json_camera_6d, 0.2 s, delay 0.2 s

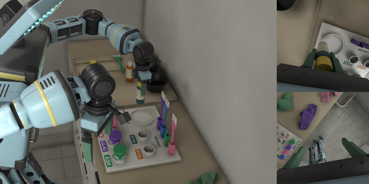R -109 143 1092, -5 81 58, -37 52 -77, 110. L 13 -10 1832, -5 81 58, 34 56 -76, 40. Base. Camera 1194, 4 -81 -58
{"right": {"position": [-0.109, 0.143, 1.092], "rotation": [0.929, 0.247, -0.275, -0.367, 0.524, -0.768], "gripper": 0.110}, "left": {"position": [0.013, -0.010, 1.832], "rotation": [0.938, -0.164, 0.305, 0.343, 0.556, -0.757], "gripper": 0.040}, "base": [0.000, 0.000, 0.000]}

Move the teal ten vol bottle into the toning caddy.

{"right": {"position": [-0.110, 0.142, 1.091], "rotation": [0.929, 0.246, -0.276, -0.367, 0.525, -0.768], "gripper": 0.110}, "left": {"position": [0.021, 0.047, 1.751], "rotation": [0.938, -0.164, 0.305, 0.344, 0.554, -0.758], "gripper": 0.030}, "base": [0.000, 0.000, 0.000]}
